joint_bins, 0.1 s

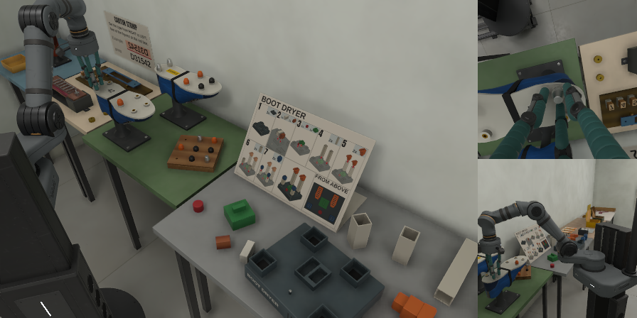R joints 40 -24 31 77 -25 85 -13, 573 -217 249, -1 -1 -100, 46 89 -1, 30. Torso joints 810. Base. Camera -899 -469 992, 75 -16 -65, -24 -97 -4

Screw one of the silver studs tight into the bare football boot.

130 125 129 126 127 129 86 60 128 128 128 128
